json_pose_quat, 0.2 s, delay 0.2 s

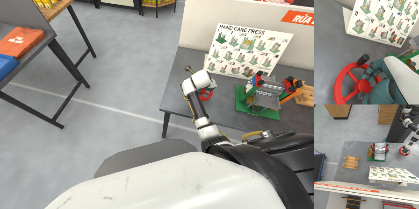R 440 -402 69, 0 0 -100, 41 -91 0, 25, tips 15 27 124, 25 67 125, 6 68 125, -10 41 57, -22 41 51. Base. Camera 55 -21 733, 47 -12 -87, -25 -97 0
{"arm": {"position": [0.440, -0.402, 0.069], "rotation": [0.000, 0.978, 0.209, -0.001], "gripper": 0.025, "thumb": [0.015, 0.027, 0.124], "index": [0.025, 0.067, 0.125], "middle": [0.006, 0.068, 0.125], "ring": [-0.010, 0.041, 0.057], "little": [-0.022, 0.041, 0.051]}, "base": [0.000, 0.000, 0.000]}

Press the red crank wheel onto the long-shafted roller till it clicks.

{"arm": {"position": [0.437, -0.422, 0.083], "rotation": [0.007, 0.951, 0.286, -0.118], "gripper": 0.010, "thumb": [0.019, 0.058, 0.112], "index": [0.022, 0.050, 0.120], "middle": [0.006, 0.052, 0.119], "ring": [-0.010, 0.042, 0.056], "little": [-0.021, 0.041, 0.051]}}
